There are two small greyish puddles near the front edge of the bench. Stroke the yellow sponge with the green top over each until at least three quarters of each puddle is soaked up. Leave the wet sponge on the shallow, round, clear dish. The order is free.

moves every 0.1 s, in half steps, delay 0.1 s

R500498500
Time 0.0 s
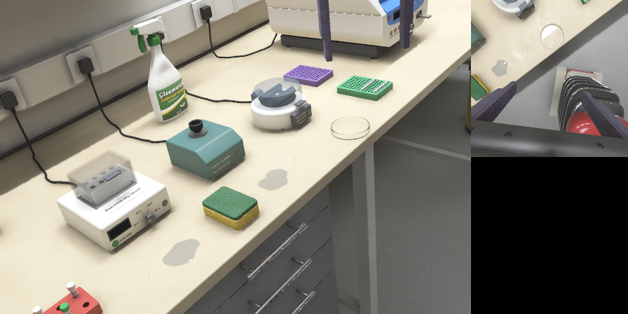C531 R548586467500600500600500503128

R489502493502496500500
R470508483506492503500
R443516470510484505500
R424522460514478505497
R411528451515474508500
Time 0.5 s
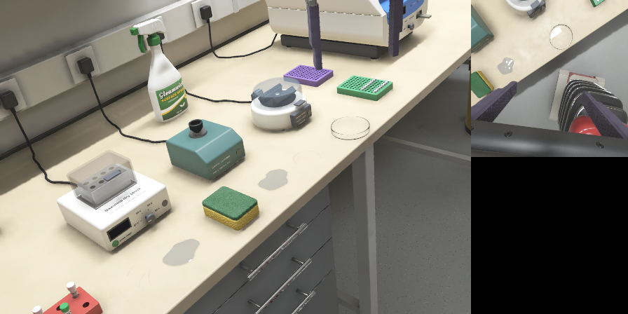C531 R540589463497600504599502510128

R405530446517472508488
R405532446517472508500
R405536444517472508482
R407538444515472510500
R407540444515472510491
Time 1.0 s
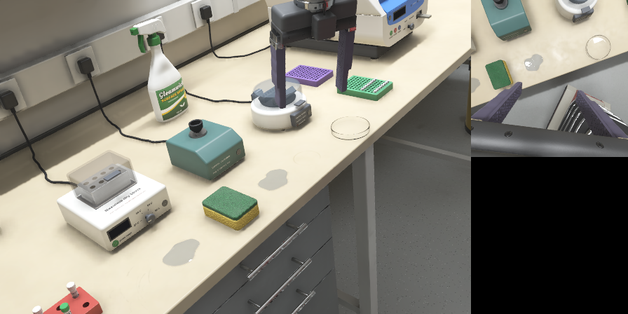C531 R519597451491598516595504532108

R407542446515472510500
R409548448517472510497
R410552453517472510500
R410556455517472508500
R413562463515472508500
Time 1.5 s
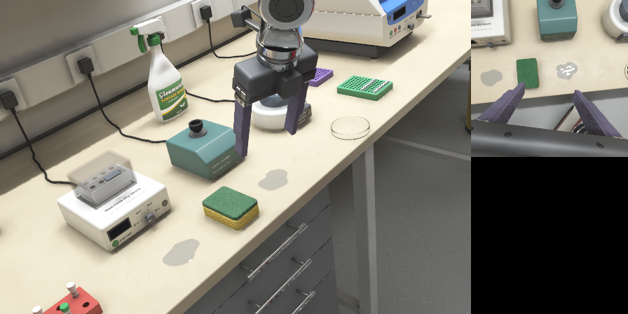C531 R494610436478594527583503556096

R420570476515472510500
R437566491513476509500
R456556501511482507500
R475534506506488505500
R489514505
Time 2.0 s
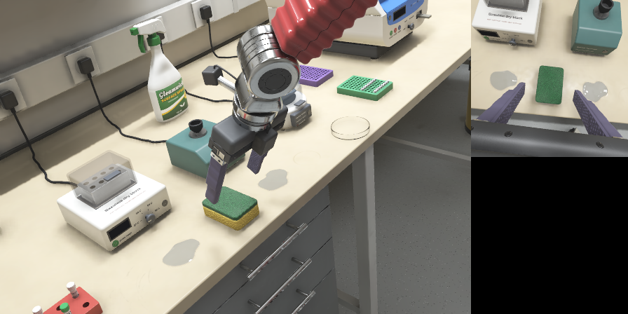C531 R478626433467589533570500571096

hold
hold
hold
hold
hold
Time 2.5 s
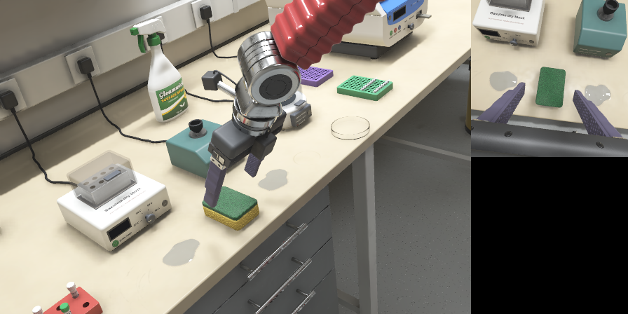C531 R477627433466588532569500572096

R502496500
hold
R500496500
hold
hold
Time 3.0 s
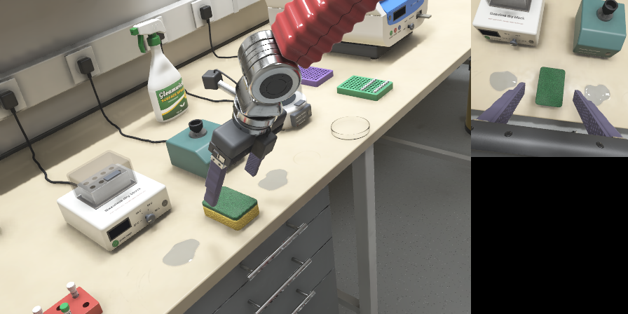C531 R478626433466588532569500572096

R500502502
R495518510
R490538519502500500497
R486552523
R486556521
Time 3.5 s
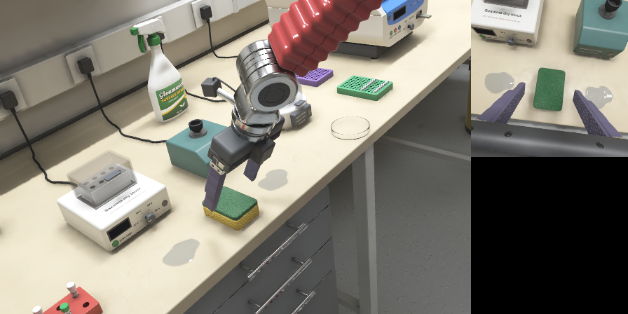C531 R476632435466588533569500572096

R486548517500500500500
R489538511500500500494
R493520507
R498508502
hold
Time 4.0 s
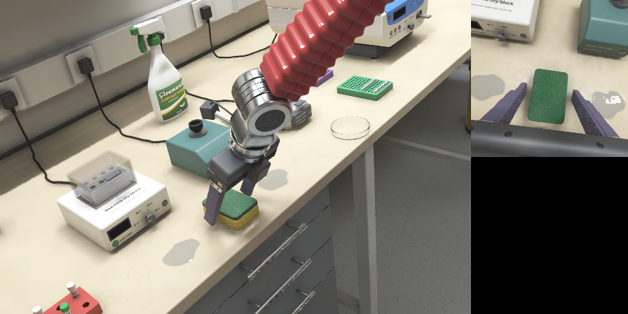C531 R474642439466588533569500572089

R500498498500500500460
hold
hold
hold
hold
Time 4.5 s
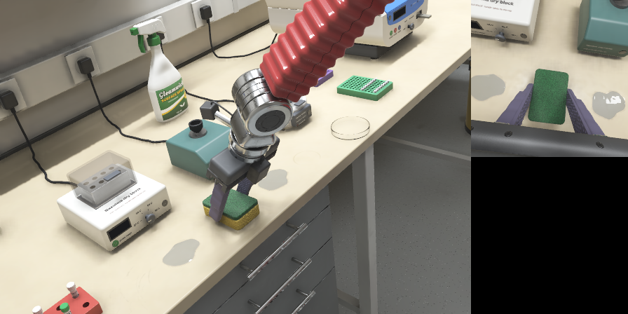C531 R474642439466588533569500572059

R500498500
hold
hold
R494480495
R487462489500498500500
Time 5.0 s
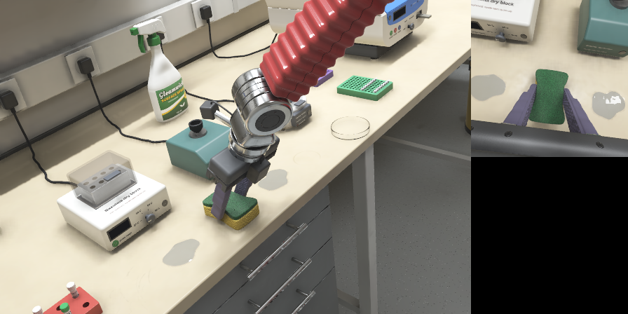C531 R474641439466588533569500572051

R467456468500494500500
R449468449500490500500
R433482433500488500500
R427492426500486500500
R425498424500484500500
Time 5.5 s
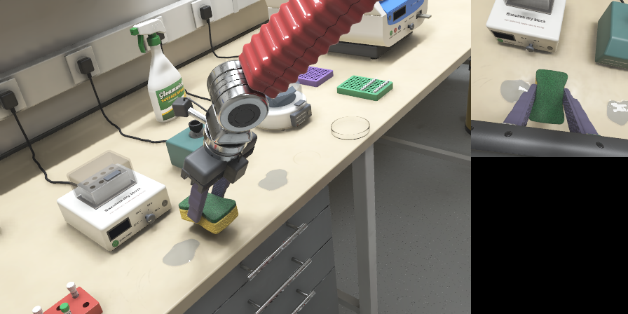C531 R463634428464588530564500577051

R425498426500484502500
R425500426500484502500
R429502430500486502500
R442506442500490500500
R454506455
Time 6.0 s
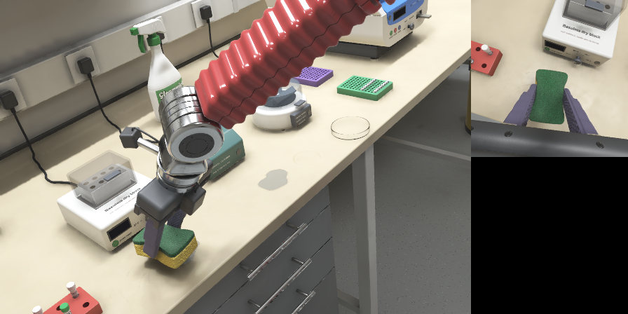C531 R444635409461588526554499584051

R474504475
hold
hold
hold
hold
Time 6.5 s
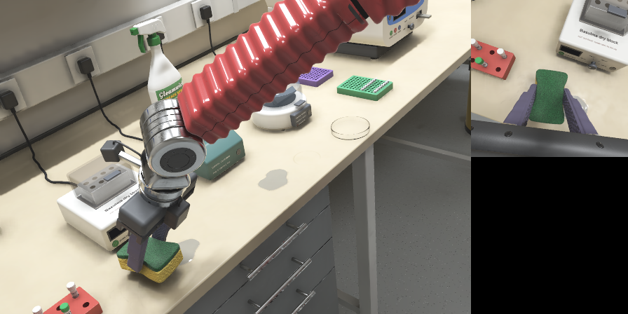C531 R440636405460588525553499585051

R507516507
R515534514
R526538525498498500500
R533524534
R540510540
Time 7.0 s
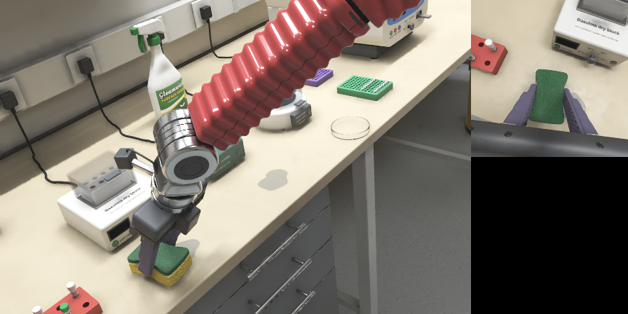C531 R443641408460588524552500585051

R544506543
R546504545
R545502547
R545502547
R543500547
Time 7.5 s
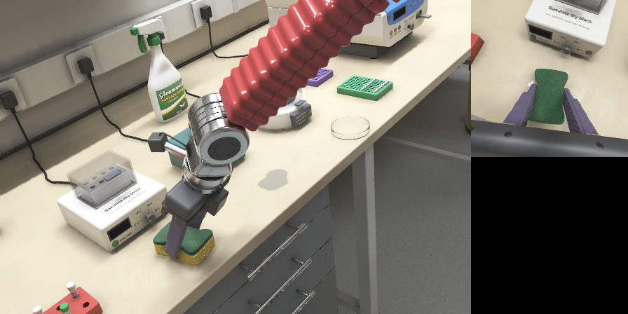C531 R453642419459588524552501585051

R544490545
R544476545
R551462551
R560456560
R569466571
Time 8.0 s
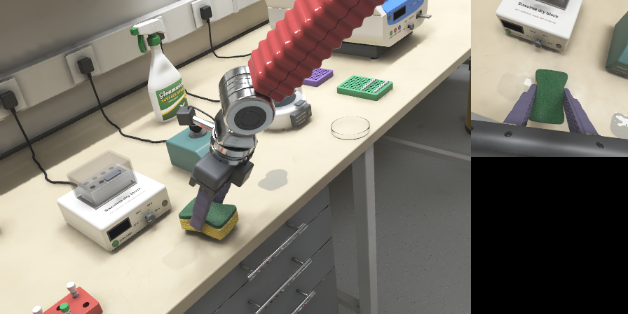C531 R464638429460588524552500585051

R575484576
R577510576
R573526572
R560538560
R549536549
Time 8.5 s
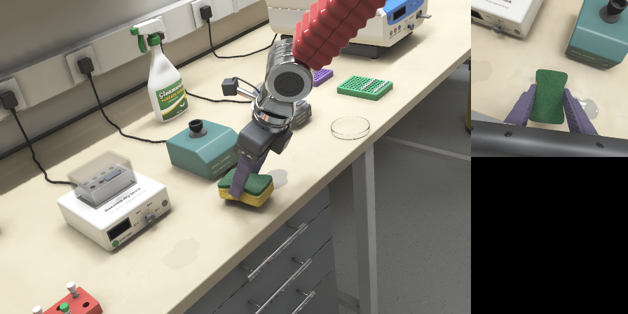C531 R481637448460588524552501585051

R542526543
R542510543
R544504545
R546502545
R545502547
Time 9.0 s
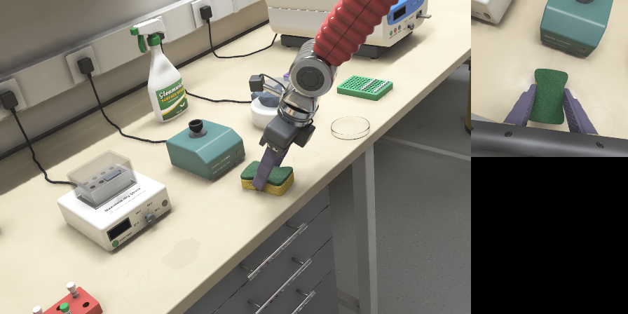C531 R492642459459588524552501585051

R546500545
R544500545
R544494543
R546480541
R546462539
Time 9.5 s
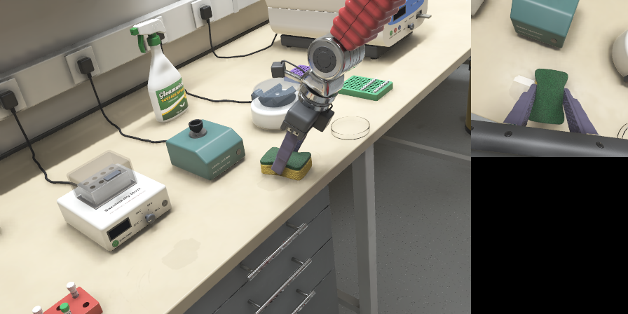C531 R503642470459588524552501585051

R543450535502502498500
R539452530
R526468519
hold
hold
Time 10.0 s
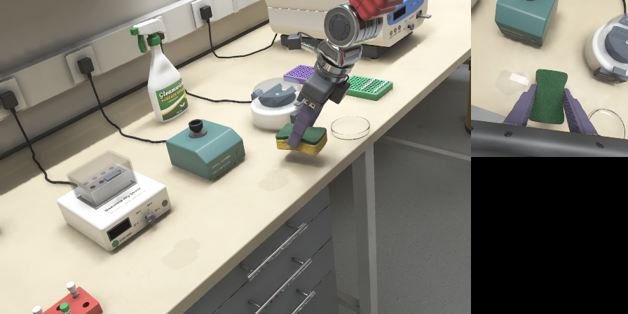C531 R513632478460588525553500585051

R500498500500500500500
R500498500
hold
hold
R522496518500504500500
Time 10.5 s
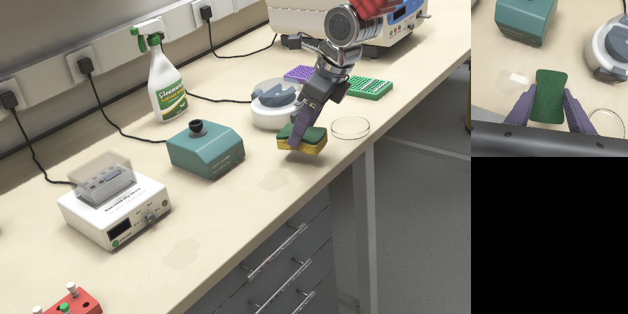C531 R513632478460588525553500585051

R546492539500510500500
R572492558500522500500
R584492567500534500500
R591496572500540500500
R589498571500540500500
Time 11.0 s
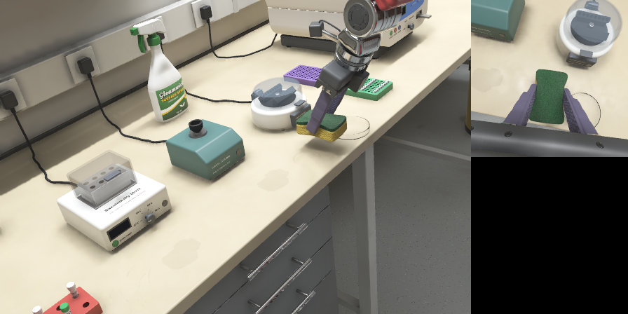C531 R528631490465588531567500575051

R578510562500530500500
R561518549500518500500
R539528528500508498500
R517528512
R504520502
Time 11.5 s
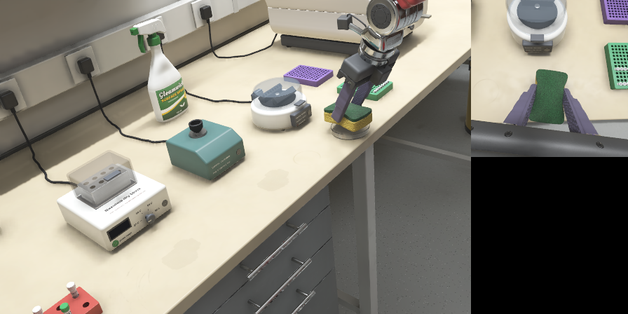C531 R543636502471589537579500561051

R502508502502500500500
hold
R500498500
hold
R500498498
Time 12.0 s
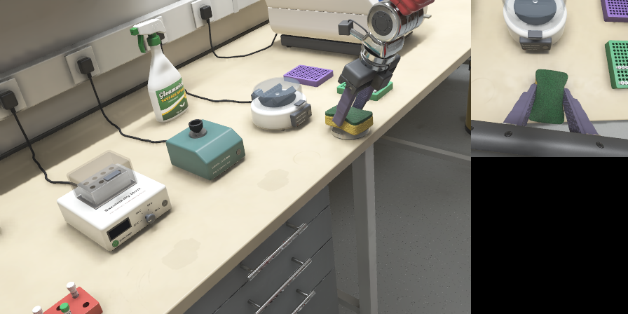C531 R543638503471588537579500561051

hold
R500498500500500500531
R500498500
hold
hold
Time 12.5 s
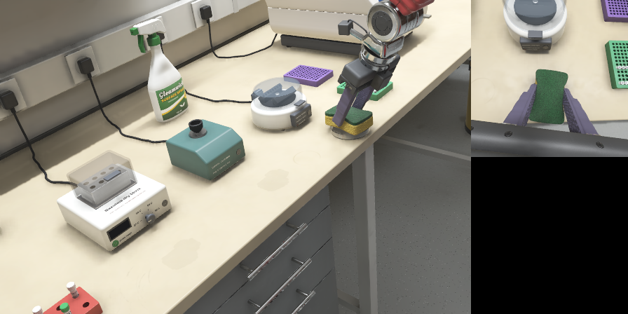C531 R543638503471588537579500561051

hold
hold
hold
hold
R500494498500500500505
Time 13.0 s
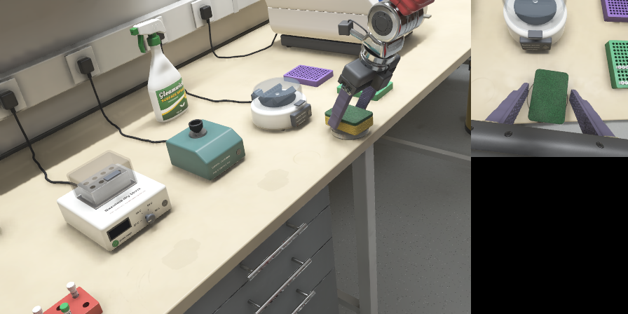C531 R543638502471588537579500561082

R505476492
R512450483500500500514
R523424470
R532408459500500500518
R537402452
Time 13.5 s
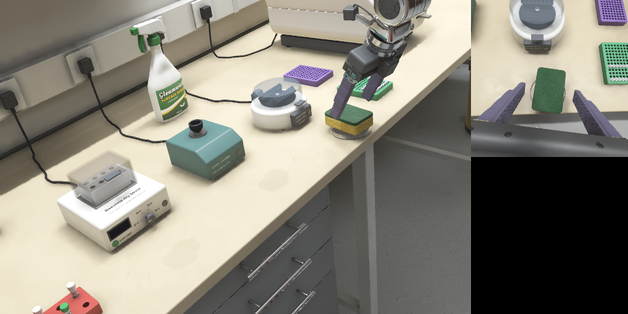C531 R545630499471588537579500561096

R539408450500500500505
R535428455
R526450466
R514474481
hold
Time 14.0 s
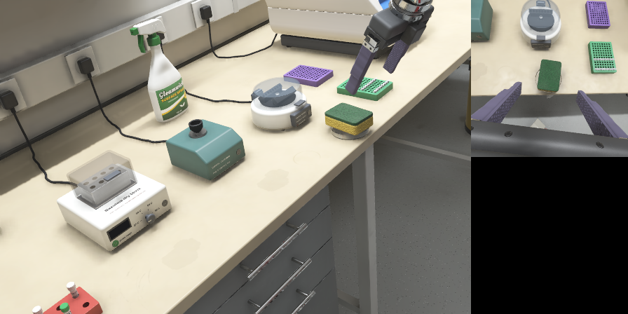C531 R554609488471588538579500561109

hold
hold
hold
hold
hold
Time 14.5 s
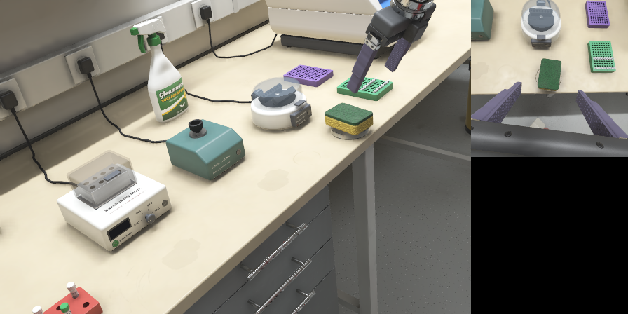C531 R555609488471588537579500561109

hold
hold
hold
hold
hold
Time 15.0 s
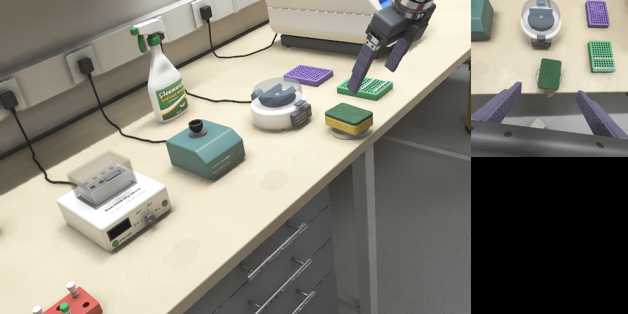C531 R555609488471588537579500561109

hold
hold
hold
hold
hold
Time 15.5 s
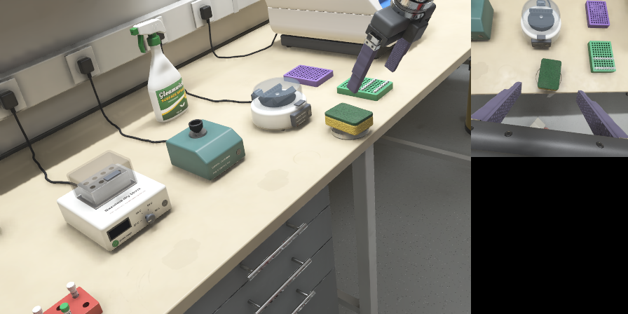C531 R555609488471588537579500561109

done
